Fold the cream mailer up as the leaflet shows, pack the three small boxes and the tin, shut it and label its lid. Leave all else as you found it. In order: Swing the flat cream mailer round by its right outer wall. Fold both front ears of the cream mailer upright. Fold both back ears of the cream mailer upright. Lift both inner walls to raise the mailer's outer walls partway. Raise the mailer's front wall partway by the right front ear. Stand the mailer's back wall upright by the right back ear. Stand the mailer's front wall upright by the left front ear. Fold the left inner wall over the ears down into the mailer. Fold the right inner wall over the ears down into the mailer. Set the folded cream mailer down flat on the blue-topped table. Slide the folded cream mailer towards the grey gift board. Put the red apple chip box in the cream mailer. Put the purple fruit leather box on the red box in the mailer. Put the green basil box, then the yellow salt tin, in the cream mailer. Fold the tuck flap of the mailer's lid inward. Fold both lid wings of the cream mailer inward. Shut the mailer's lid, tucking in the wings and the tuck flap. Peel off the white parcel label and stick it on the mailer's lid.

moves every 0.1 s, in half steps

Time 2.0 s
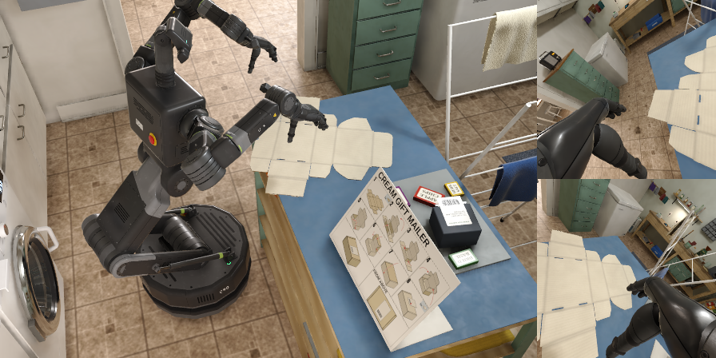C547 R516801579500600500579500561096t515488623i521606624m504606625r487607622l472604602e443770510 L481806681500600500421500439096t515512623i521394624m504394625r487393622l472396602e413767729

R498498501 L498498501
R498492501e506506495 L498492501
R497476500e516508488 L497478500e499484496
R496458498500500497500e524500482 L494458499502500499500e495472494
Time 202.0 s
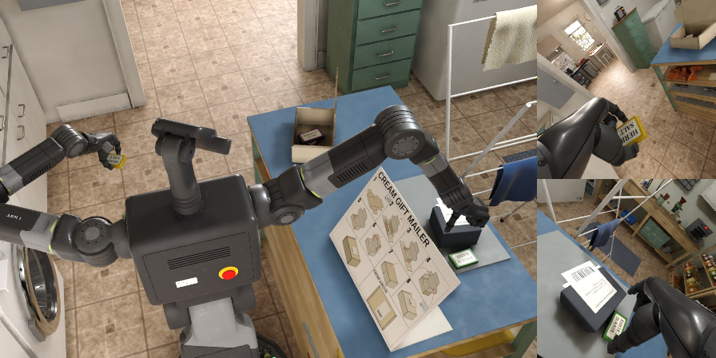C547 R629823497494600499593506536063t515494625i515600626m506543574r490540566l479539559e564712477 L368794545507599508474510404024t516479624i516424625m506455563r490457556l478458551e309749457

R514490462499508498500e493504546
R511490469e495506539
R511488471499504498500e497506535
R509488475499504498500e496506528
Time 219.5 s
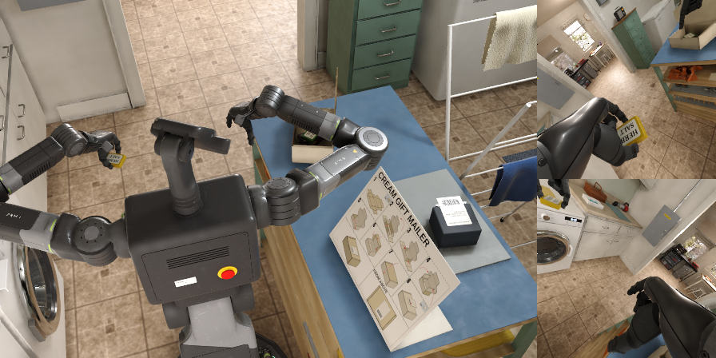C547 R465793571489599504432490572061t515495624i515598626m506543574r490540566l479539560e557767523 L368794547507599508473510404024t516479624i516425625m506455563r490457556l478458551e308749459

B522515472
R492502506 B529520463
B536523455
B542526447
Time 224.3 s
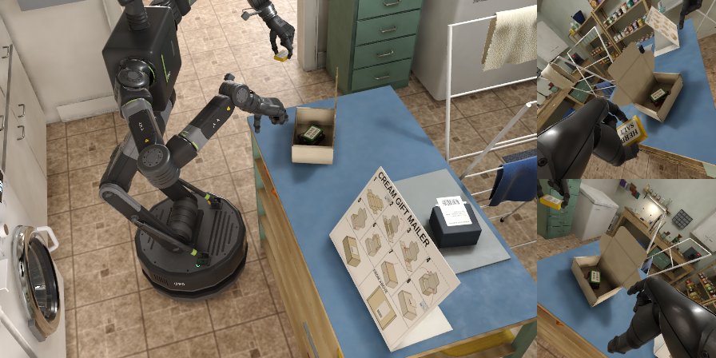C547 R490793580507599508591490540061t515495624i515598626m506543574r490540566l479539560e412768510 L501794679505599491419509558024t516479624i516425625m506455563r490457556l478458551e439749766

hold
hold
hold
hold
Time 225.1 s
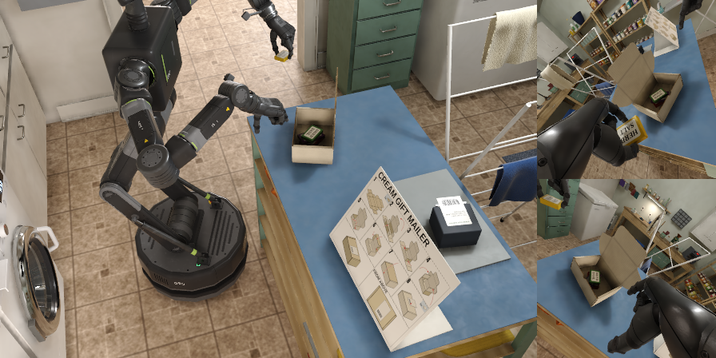C547 R490793580507599508591490539061t515495624i515598626m506543574r490540566l479539560e412768511 L501794679505599491420509559024t516479624i516425625m506455563r490457556l478458551e439750766

R497536500e506562505 L497536500e507580500
R500550500e506574505 L497550500e507590500
R500558500e504574505 L500556500e507590500
R500554500e505568504 L500554500e506582498
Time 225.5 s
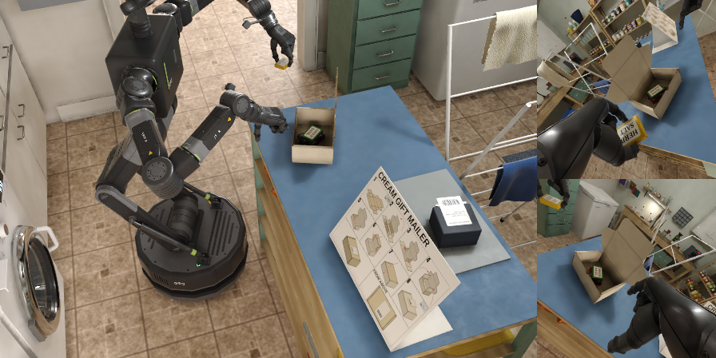C547 R490804580507599508591490539061t515495624i515598626m506543574r490540566l479539560e413782512 L501804679505599491419509558024t516479624i516425625m506455563r490457556l478458551e440767766

R500548500e507564502 L500548500e506576498
R500542500e508560504 L499542498e506572498
R497538500e507556502 L497538500e508566497
R497536500e510558503 L497536500e508570497
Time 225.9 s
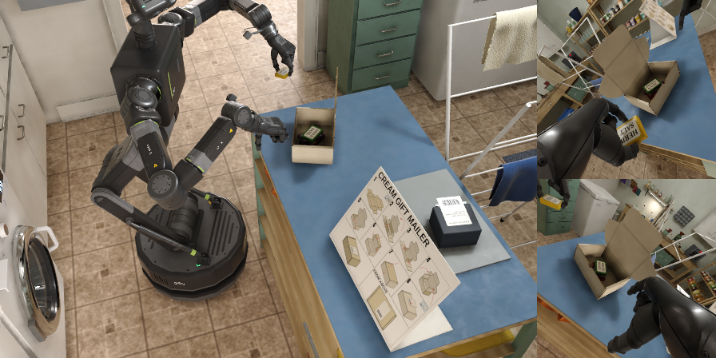C547 R490814580507599508591490539061t515495624i515598626m506543574r490540566l479539560e415795512 L501814679505599491420509559024t516479624i516425625m506455563r490457556l478458551e442783766

R497528500e512556503 L498528501e510570497
Re511540504 Le509554495
hold
hold
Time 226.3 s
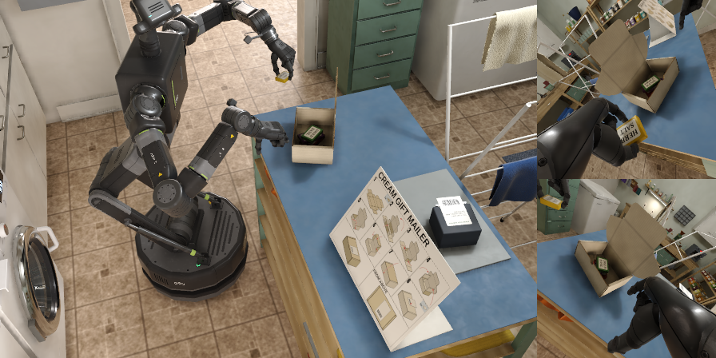C547 R490817580507599508591490539061t515495624i515598626m506543574r490540566l479539560e417803513 L501818679505599490419510558024t516479624i516425625m506455563r490457556l478458551e443793765

hold
hold
hold
L516502465501502502500
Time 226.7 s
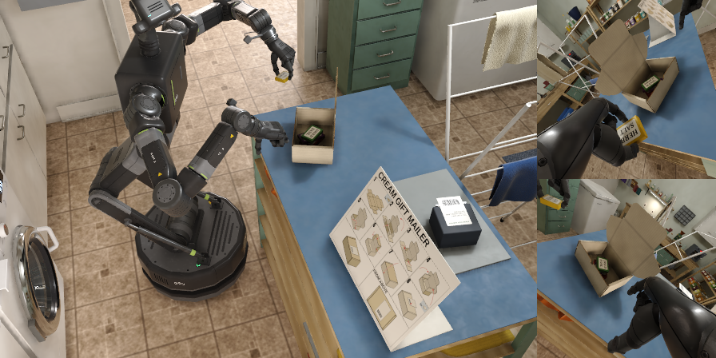C547 R490817580507599508591490539061t515495624i515598626m506543574r490540566l479539560e416803513 L501818679505599491419510559024t516479624i516425625m506455563r490457556l478458551e443793765

L534504426504504502500
L548506398505504504500
L553506391505502504500
L553506389506502501500
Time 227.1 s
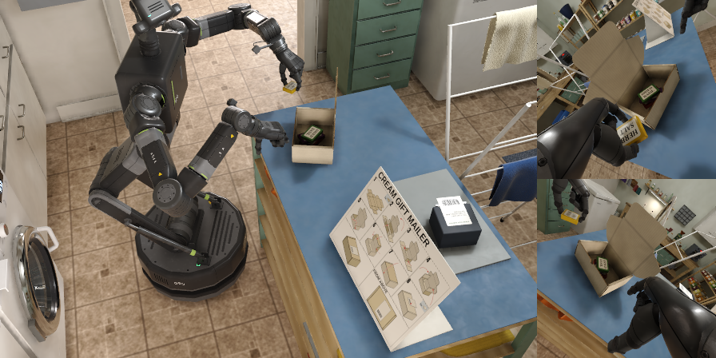C547 R490817580507599508591490539061t515495624i515598626m506543574r490540566l479539560e416803513 L508819664502600493421506561024t516479624i516425625m506455563r490457556l478458551e461796749

L550506388506500501500
L550506388506498501500
L550510391506498501500
L547522403506496501500
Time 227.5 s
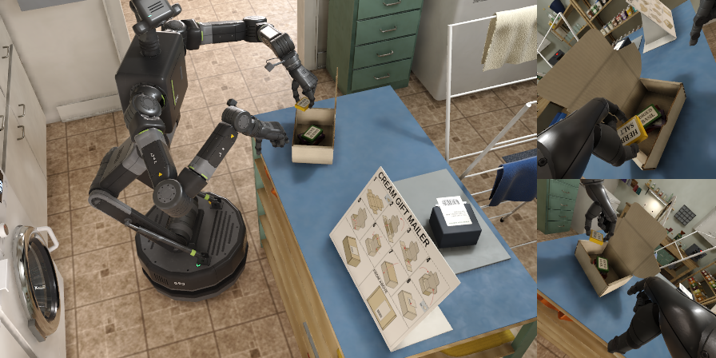C547 R490817580507599508591490539061t515495624i515598626m506543574r490540566l479539560e416803513 L519821641500600497421502561024t516479624i516425625m506455563r490457556l478458551e474797725

L537536421
L525558448502498499500e510518447
L514576472e501530474
L505574494499498498500e494534492
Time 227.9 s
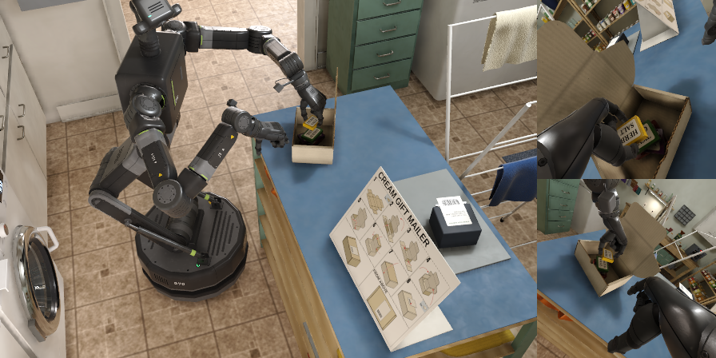C547 R490817580507599508591490539061t515495624i515598626m506543574r490540566l479539560e416803513 L526832625500600501420500560024t516479624i516425625m506455563r490457556l478458551e477799712

L500564500t502484497i501517497
L500532503t501495499i500506499
Lt500501500i500499500
Lt500501500i501498500
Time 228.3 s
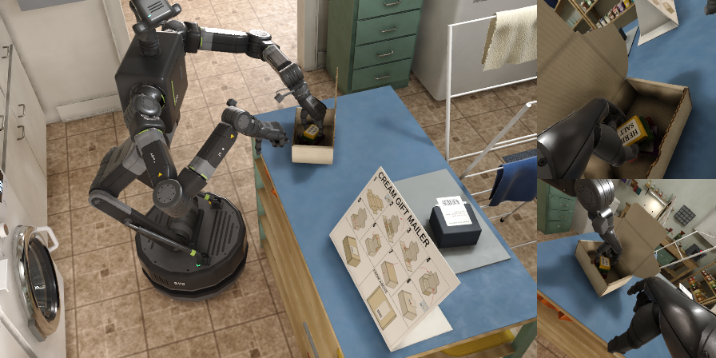C547 R490817580507599508591490539061t515495624i515598626m506543574r490540566l479539560e416803513 L526841625500600500419500559025t516480624i515424625m506455563r490457556l478458551e476804712

Lt500501500i501498500
Lt500502500i500498500
Lt500507500i500495500m500500502r500501501l500501501
Lt499510500i499494500m500501506r500501502
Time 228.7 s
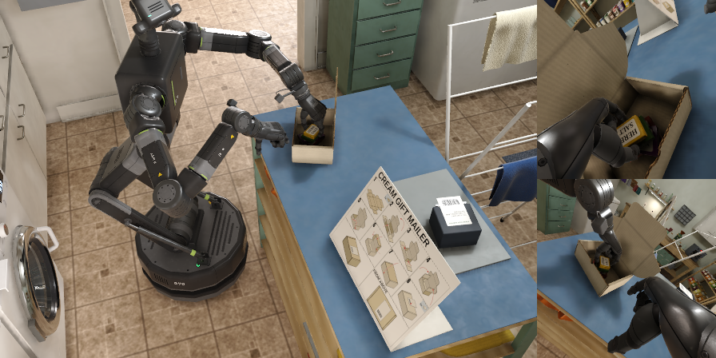C547 R490817580507599508591490539061t515495624i515598626m506543574r490540566l479539560e416803513 L526841625500600500419500559030t516483624i516421625m506455563r490457556l478458551e476804712

Lt499510500i499496500r500502506l501502505
Lt499504500i499499500m500500506r500501504l501501503
L498490501t499500500m500500506r500503505l501501506
L495456504t500498500r500502503l500501504
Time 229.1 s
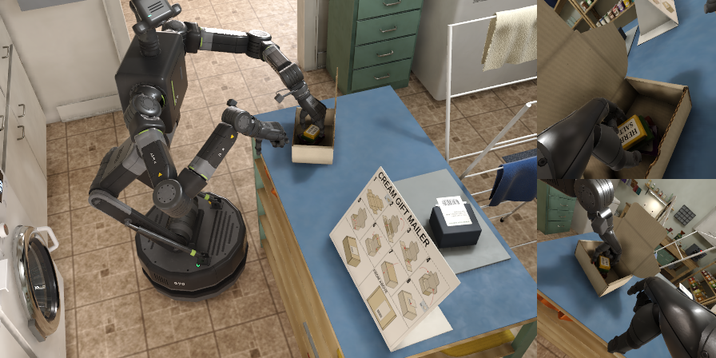C547 R490817580507599509591490539061t515495624i515598626m506543574r490540566l479539560e416803513 L526841625500600500419500559040t515491624i515417625m506456570r490459561l478460555e476804712

L489414506499498498500r500501503l500501504
L477386513498492494500m500500501r500500502l500500502
L462378519497488492500m500500501e506446521
L448380527494486489500r500499502e502446529
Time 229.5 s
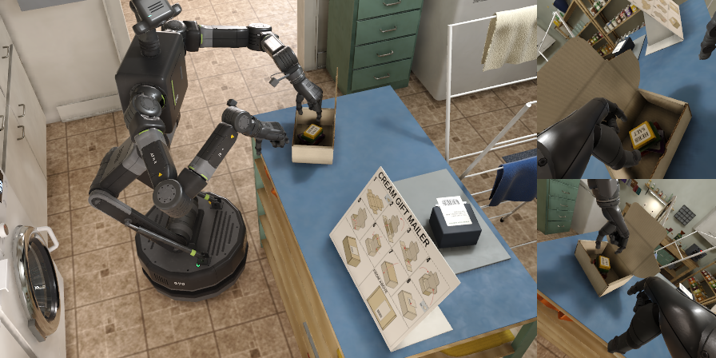C547 R490817580507599509591490539061t515495624i515598626m506543574r490540566l479539560e416803513 L522821627503600498417504555038t515489624i515417625m506456574r490461564l478461559e478795714

L440386531493484490500e499448528
L442396532493484490500
L448412527495484491500
L468448517498490494500
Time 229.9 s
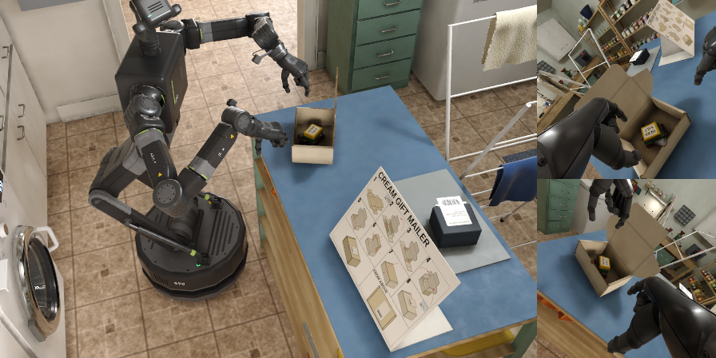C547 R490817580507599508591490539061t515495624i515598626m506543574r490540566l479539560e416803513 L511799633512599494412513545037t515489624i515417625m506456574r490460566l478461559e477786720

hold
hold
L500498503
hold
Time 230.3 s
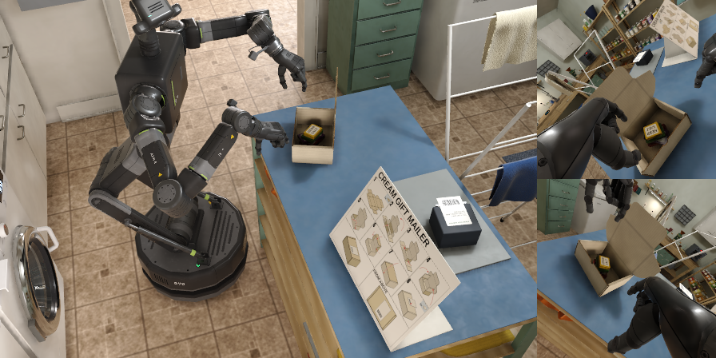C547 R490817580507599509591490539061t515495624i515598626m506543574r490540566l479539560e416803513 L510797633512599494411514544037t515489624i515417625m506456574r490460566l478461559e477784720

hold
hold
L496498505
L495498506
hold
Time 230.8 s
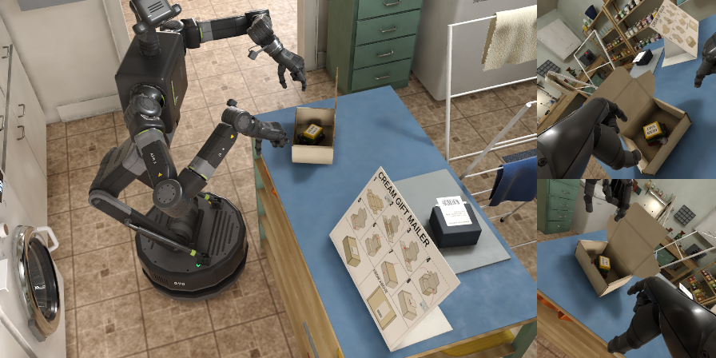C547 R490817580507599509591490539061t515495624i515598626m506543574r490540566l479539560e416803513 L509797634512599494411514544037t515489624i515417625m506456574r490460566l478461559e477784720

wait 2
Li500499500
Lt500505501i501494501m500500510r500500503l501501501
Lt500513501i503487501m499492530r499501521l502504511
Lt500519499i505481499m498464546r497478548l500493536
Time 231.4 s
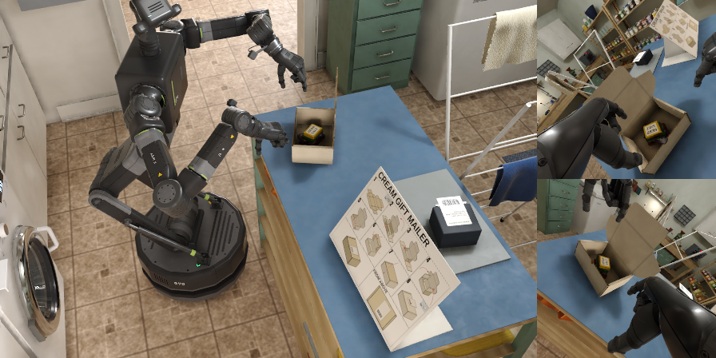C547 R490817580507599508591490539061t515495624i515598626m506543574r490540566l479539560e416803513 L509797634512599494411514544052t515498626i517407626m505455594r490462578l480464566e477784720

Lt500518498i505487499m498441540r496445552l495462547
Li502492499m499447521r498440534l491436532
Li502496499m499471505r500457509l493443508
Lm500488499r501479498l497468494
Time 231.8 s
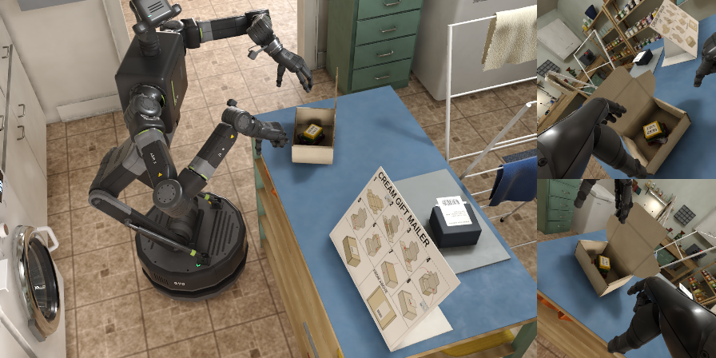C547 R490817580507599508591490539061t515495624i515598626m506543574r490540566l479539560e416803513 L509797634512599494411514544096t515512623i521396625m504398626r487401623l472402606e477784720

Lr500489498l500489495
hold
Ri500501500m500500505r500500501 Lm500499500
Rt500497500i502504500m499503521r500498512l501499504
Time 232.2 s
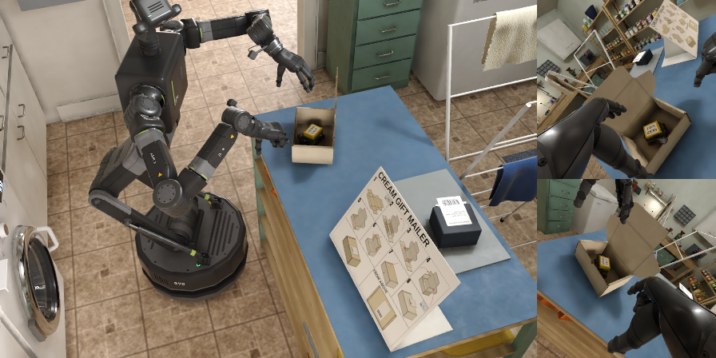C547 R490817580507599508591490539061t515495624i515599626m506543577r490540566l479539560e416803513 L509797634512599494411514544096t515512623i521395625m504393625r487393621l472397603e477784720

Rt500495499i504506499m498523542r498512541l501500525
Rt500494499i505506499m498555545r497539554l497523546
Rt500496499m499553530r496565542l492558540
Rm500537509r499550518l492563518
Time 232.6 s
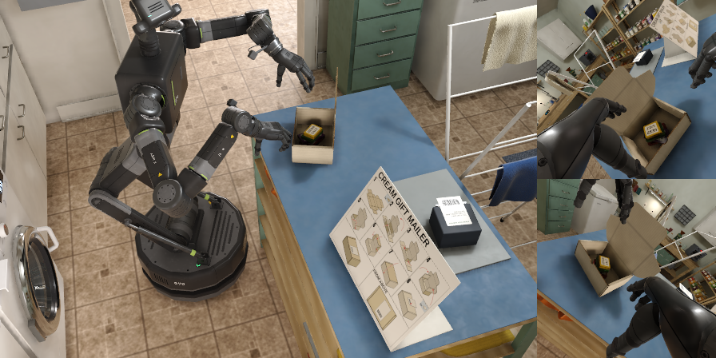C547 R490817580507599508591490539096t515488623i520605624m504594626r487586624l474575610e416803513 L509797634512599494411514544096t515512623i521395625m504394625r487393621l472397603e477784720

Rm500518500r501527501l496541499
Rr501513498l500517494
Rr500509498
Rl500504498
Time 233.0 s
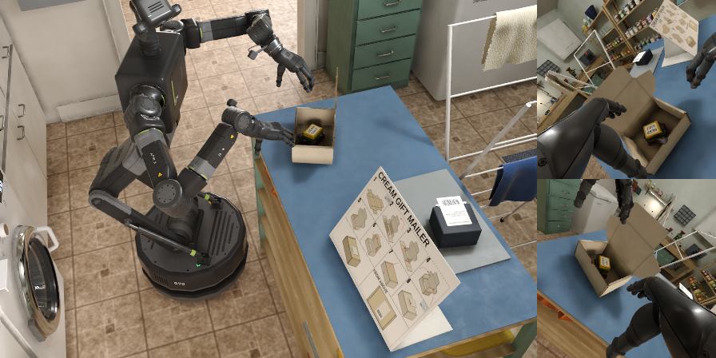C547 R490817580507599509591490539096t515488623i521605624m504606626r488606622l472602603e416803513 L509797634512599494411514544096t515512623i521395625m504394625r487393621l472397603e477784720

R496496501496492498500t500503501i500496501m500496500r500497499l500497502 L504488505498498497500t500491502i500504501m500504500r500505500l500503502
R489488499486464495500t500509501i500490501m500491500r500490500l500492504 L519460508495490486500t500486502i500510501m500510500r500510500l500508504
R484480495480436490500t500511501i500489501m500489500r500488500 L534432512492482473500t500484501i500511500m500512500r500513500l500510505
R484478492477418483500t500512500i501492499m500489500r500488500l500492504 L546418510490478465500t500489500i500508499m500512500r500513500l500509504
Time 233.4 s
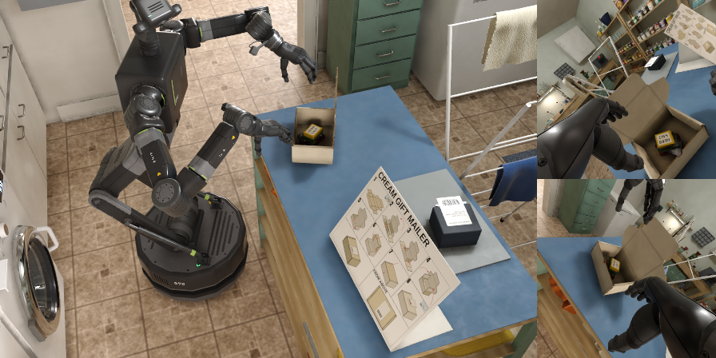C547 R488815579510599501575491566082t515498625i521594626m504596626r488596622l472596607e416802512 L515788635525596492410526535077t515497625i521407626m504404625r487404621l472406607e477782720

R490478490479410476500t500511500i501492499m500488500r500488500l500491503 L557418502491476462500t500491499i500508499m500512500r500513500l500510503
R504482489484408467500t500504500i501500500m500498500r500495500l500494502 L566432487491474462500t500489500i500511500m500512500r500513500l500511501e507470470
R523486490492410460500t500508500i500496500m500497499r500495500l500496501 L572452472489476463500t500487500i500513500m500512500r500512500l500512500e510482457
R541492491499416453500t500503500i500497500m500497500 L578474463490480467500t500488500i500512500m500512500r500512500l500510500e511496451
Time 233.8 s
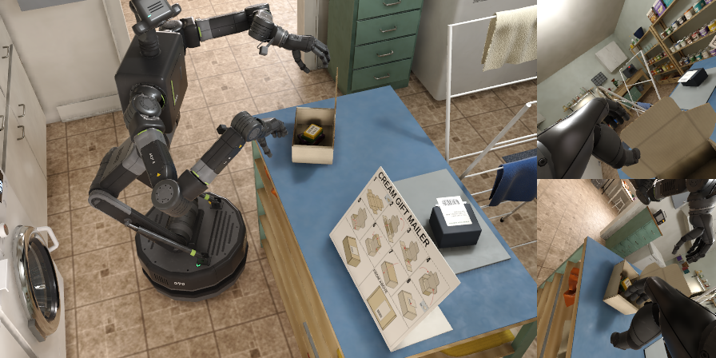C547 R491812576533594506518488598067t515507624i521589626m504589625r488587621l473585610e416802512 L530775631550586492416551517051t515485625i521419625m504419625r487420621l472420609e478776715

R558496491503420445500t500504500i499496500m500495500r500497500 L581494461492482473500t500501500i500501500m500501500r500504500l500502500e511510446
R577502492508426435500t500501500i499500500m500499500 L574508468494488479500t501495499i500503499m500502499r500504500l500503500e507510457
R591508493514432429500t500510500i500496500m500498500 L555516480497492487500t500499500i500503500m500503500r500503500l500503500e506516468
R603510496519440423500t500501500i500497500 L531510494t500496500e502510486
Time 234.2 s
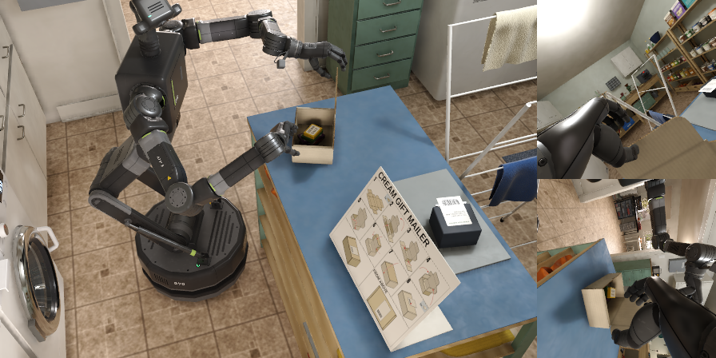C547 R506812575559574532468485594061t515510624i521587626m504586625r488585622l473584611e423811519 L543776625560579494421561509043t515481624i521423625m504422625r487425621l472424609e480777705

R608514496519450423500t500506500m500497500 Lt500498500i500504500m500504500
R599510497518462428500t500496500m500499500 Lt500497500i500501500m500501500
R580510499516472442500 Lt501488498i500505499m500503499
R544506501508486468500t500496500 Lt500501500i500499500m499500500
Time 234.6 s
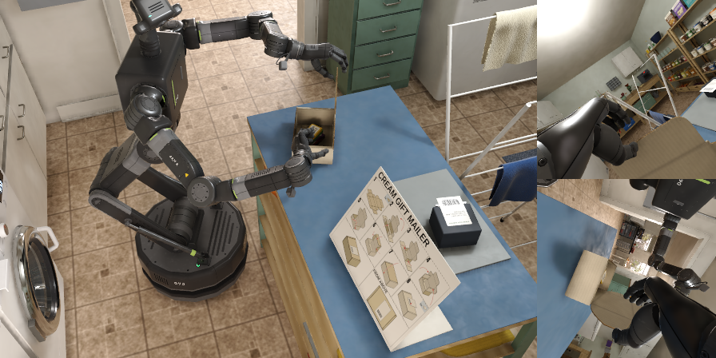C547 R528813575572532561436498577058t515511625i521584626m504584625r488585622l473584611e437818532 L545777625561579494421561509031t516474624i521428625m504427625r487427621l472425609e480778705

R514498502500496487500 Lt500494499i500504500m500503500
Lt499506501i500499501m500501501
hold
hold
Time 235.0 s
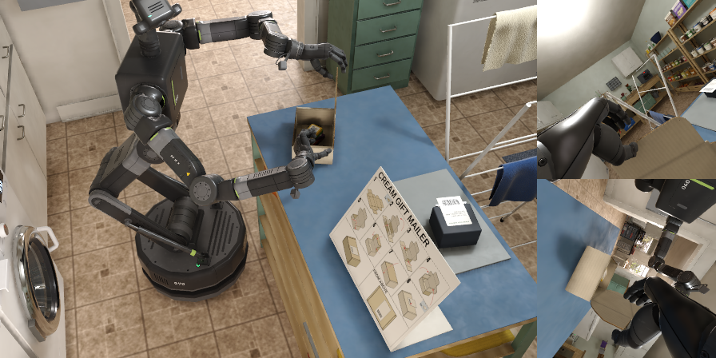C547 R529813575573531561436500577059t515510625i521584626m504584625r488585622l473584611e439817534 L545777625561579494422561509035t515478624i521428626m504428626r487427621l472425609e480778705

hold
hold
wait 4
R497496502
hold
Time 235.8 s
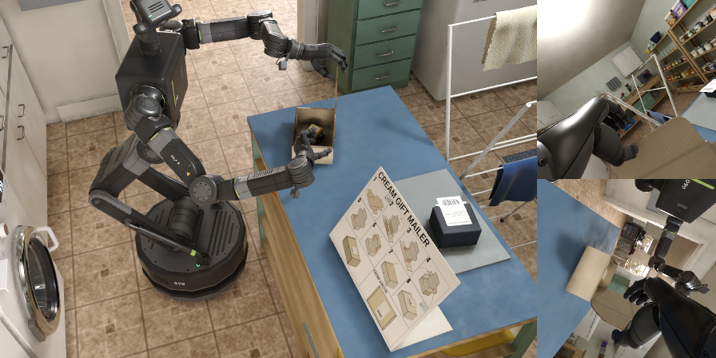C547 R529813575573531561436500577059t515510625i521584626m504584625r488585622l473584611e439817534 L545777625561579494421561509036t515479624i521428626m504428626r487427621l472425609e480778705

hold
L497516502t500499500i500502500m500502500r500501500
L497536502499498498500t501497500r500506500l500506500
L498546504t501490498i500506499m500503499
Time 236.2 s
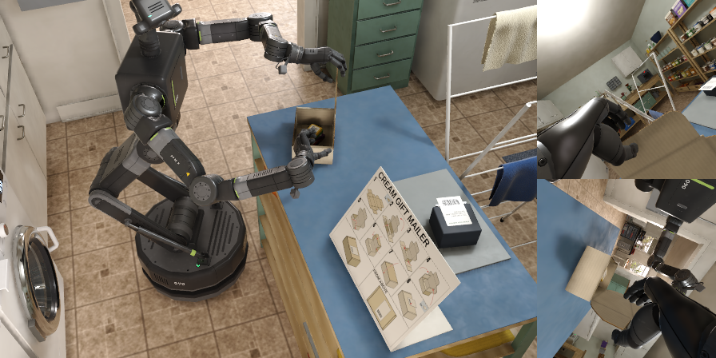C547 R529813575573531561436500577059t515510625i521584626m504584625r488585622l473584611e439817534 L545782625561579494422562508033t515477624i521429626m504429626r487430621l472428609e480780705

L498540504t500495500i500505500m500505500r500503500l501504500
L497530502t500496500i500505500m500506500r500505500l501504500
L497520502i500504500r500505500l500506500
Lt500497501i500505500m500506500l500505500
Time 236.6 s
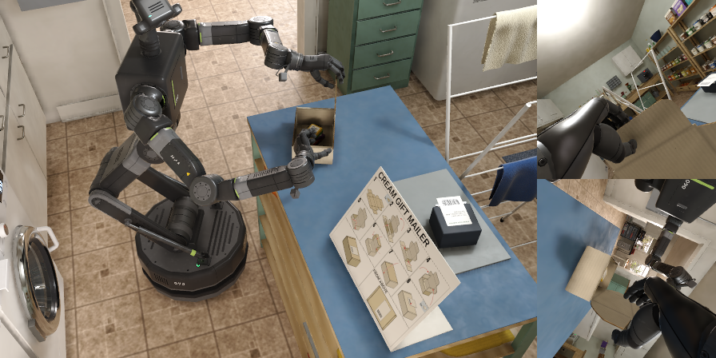C547 R529813575573531561436500577059t515510625i521584626m504584625r488585622l473584611e439817534 L545788625562579494422562508021t515472624i521436625m504435626r487436621l472434609e480785706

L497502502t500497500i500505500m500506500r500505500l500506500
Lt500496500i500505500m500506500r500505500l500506500
Lt500495500i500505500m500506500r500505500l500506500
L500498503t500498500i500505500m500506500r500505500l500501500
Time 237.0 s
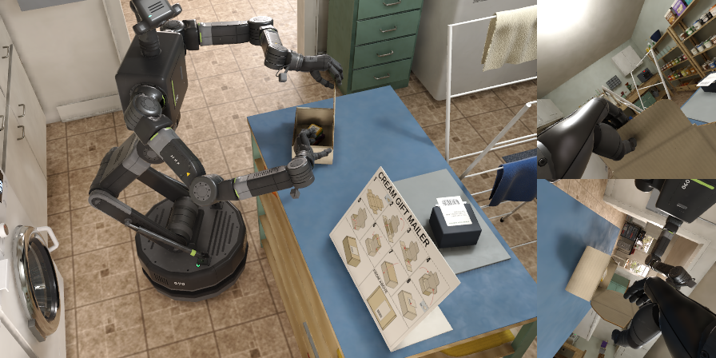C547 R529813575573531561436500577059t515510625i521584626m504584625r488585622l473584611e439817534 L544788625561579494422562508011t515469625i521442626m504443626r487442622l472440610e480785706

Lt500501500i500505500m500506500r500505500
Li500506500m500506500r500505500
Li500506500r500505500
Lt500491498i500503499m500501499r500506500l500502499
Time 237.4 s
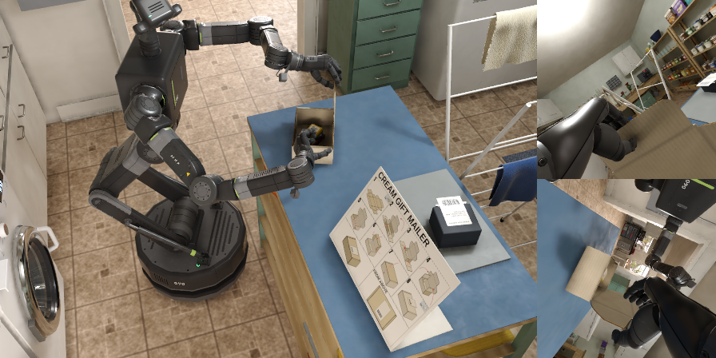C547 R529813575573531561436500577059t515510625i521584626m504584625r488585622l473584611e439817534 L545788625561579494422562508008t515471625i521446627m504449626r487448622l472439610e480785706

Lt501482495i499506496m500502497
Lt502476492i499509495m500503497
L495498504500500497500i499507496r501505498
L478502504498500481500t502481493m501504498r501506497e498510514
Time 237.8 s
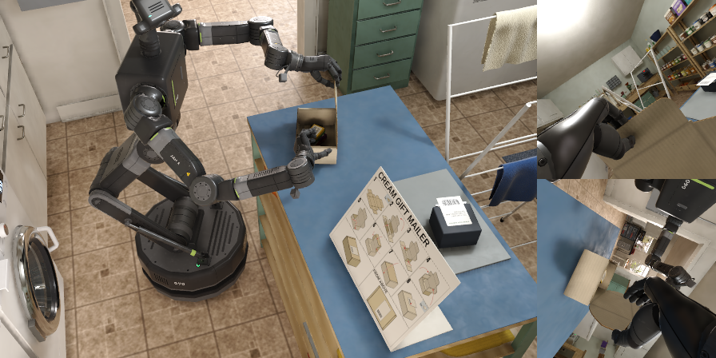C547 R529813575573531561436500577059t515510625i521584626m504584625r488585622l473584611e439817534 L544788625562578494423563508001t515465624i520449624m504449624r487450622l472441609e480785706

L461510505495500461500t502482494i500506498m501505498r501506497e495526524
L455516507495500448500
L459522506495500444500r502506497
L466530506494500446500
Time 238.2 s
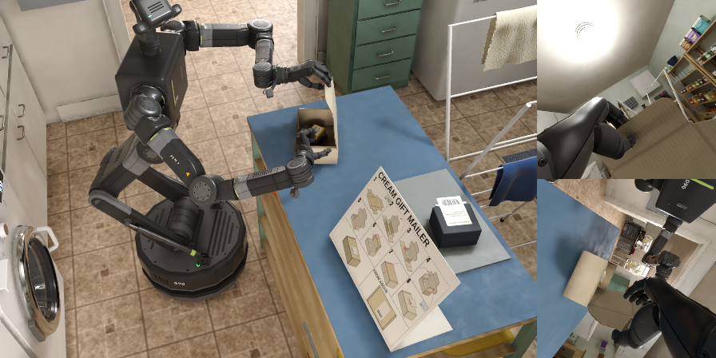C547 R529813575573531561436500577059t515510625i521584626m504584625r488585622l473584611e439817534 L537790626583555492445584506001t515464624i521448625m504450624r487450622l472441609e479792711

L471538505495500454500e491548505
L475548504497500460500e492546499
L481556505496498465500t501486495i499508497m500506497e491548495
L488566504496498468500e490550490
